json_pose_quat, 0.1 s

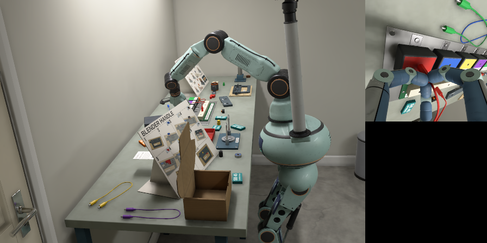R 546 -279 931, -6 -50 -86, -18 -84 50, 2, tips 0 -5 129, 9 5 132, -10 5 133. Base. Camera 62 1757 1629, 22 -91 -34, -98 -20 -9
{"arm": {"position": [0.546, -0.279, 0.931], "rotation": [0.262, 0.960, -0.097, -0.003], "gripper": 0.002, "thumb": [0.000, -0.005, 0.129], "index": [0.009, 0.005, 0.132], "middle": [-0.010, 0.005, 0.133]}, "base": [0.000, 0.000, 0.000]}

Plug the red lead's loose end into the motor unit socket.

{"arm": {"position": [0.549, -0.277, 0.926], "rotation": [0.261, 0.960, -0.096, -0.004], "gripper": 0.000, "thumb": [0.000, 0.000, 0.125], "index": [-0.007, -0.004, 0.119], "middle": [0.007, -0.004, 0.119]}}
